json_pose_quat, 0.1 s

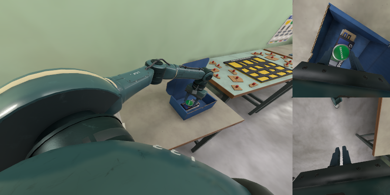R 427 -266 262, 0 0 -100, 35 94 0, 9. L 589 185 63, -11 1 -99, 4 100 0, 52. Base. Head 48 46. Camera 83 60 558, 46 51 -72, 74 -67 0
{"right": {"position": [0.427, -0.266, 0.262], "rotation": [0.000, -0.175, -0.985, 0.001], "gripper": 0.009}, "left": {"position": [0.589, 0.185, 0.063], "rotation": [0.056, -0.021, -0.998, -0.002], "gripper": 0.052}, "base": [0.000, 0.000, 0.000], "head": [0.836, 0.804]}

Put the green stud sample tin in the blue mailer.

{"right": {"gripper": 0.010}, "left": {"position": [0.589, 0.186, 0.053], "rotation": [0.057, -0.020, -0.998, -0.001], "gripper": 0.063}}
